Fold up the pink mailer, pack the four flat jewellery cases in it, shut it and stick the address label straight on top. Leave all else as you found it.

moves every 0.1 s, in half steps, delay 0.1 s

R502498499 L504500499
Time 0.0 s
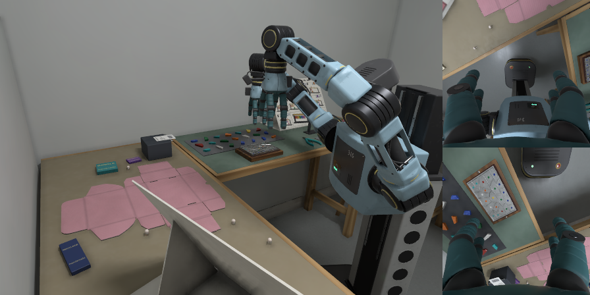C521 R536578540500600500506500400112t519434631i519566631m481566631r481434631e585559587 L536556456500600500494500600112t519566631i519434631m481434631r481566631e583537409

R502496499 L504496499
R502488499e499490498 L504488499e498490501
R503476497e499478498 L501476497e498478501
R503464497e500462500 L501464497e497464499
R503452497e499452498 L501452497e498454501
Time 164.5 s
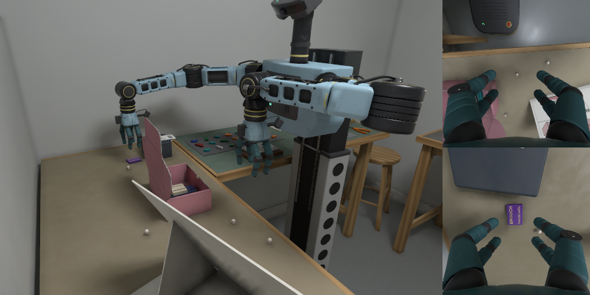C521 R404609534500600500559500419051t519466630i519533631m481533631r481467631e469542575 L521583433500600500543500410063t518540631i519461631m481461631r481539631e579529384

R501588504i500502500m500503500r500498500
R503570503i500501500m500501500r500499500
R504544500
R504522499
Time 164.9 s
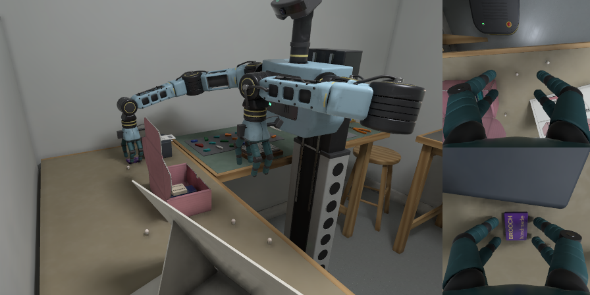C521 R404623535500600500559500420054t519465632i519535631m481535631r481465631e469549572 L521583433500600500543500410063t518540631i519461631m481461631r481539631e579529384

hold
hold
Rt500500499
hold
Rt500512500i500488500m500488500r500512500
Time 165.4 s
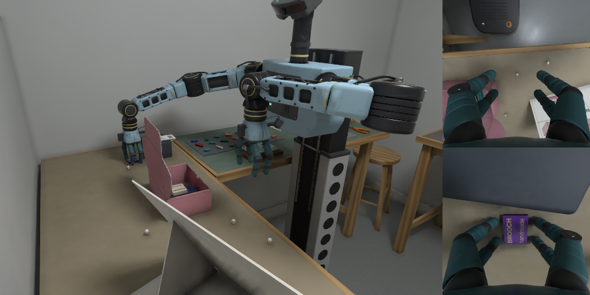C521 R404625534500600500559500420054t519465631i519535631m481535631r481465631e469550571 L521583433500600500543500410063t518540631i519461631m481461631r481539631e579529384

hold
Rt500508500i500492500m500492500r500508500
Rt500511497i500482495m500483495r500517495
Rt500520492i500467487m500469487r500532487
Rt500527488i500458478m500459478r500542478
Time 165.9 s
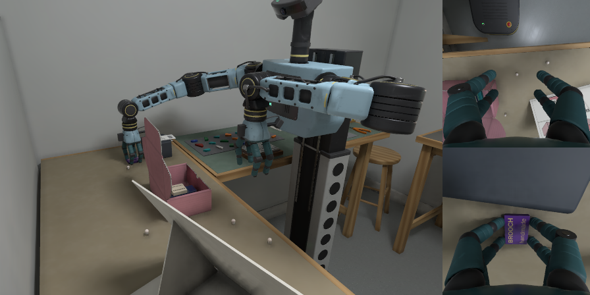C521 R404625534500600500559500420036t519475631i519527631m481526631r481474631e469550571 L521583433500600500543500410063t518540631i519461631m481461631r481539631e579529384

hold
Rr500539479
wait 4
R501488502e497488499
R501466502
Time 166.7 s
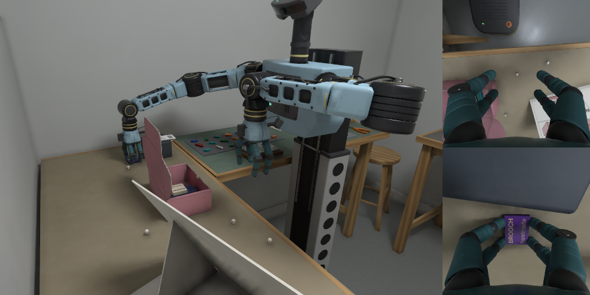C521 R404625534500600500559500420033t519477630i519526631m481525631r481476631e469550571 L521583433500600500543500410063t518540631i519461631m481461631r481539631e579529384

R501428502
R503390501
R514368492
R531366481500502500500
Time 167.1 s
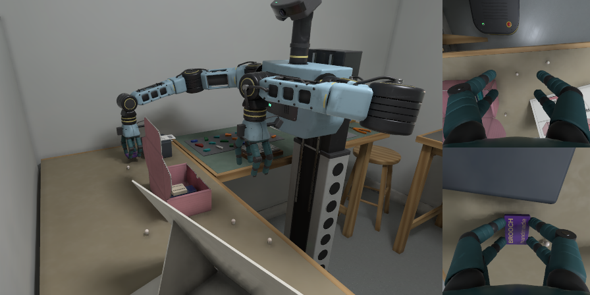C521 R404616535500600500559500420033t519477630i519526631m481525631r481476631e469545574 L521583433500600500543500410063t518540631i519461631m481461631r481539631e579530384

R561392458
R590432434499504498500e507470523
R612468414501506497500e506482515
R621488404501508497500e499490498
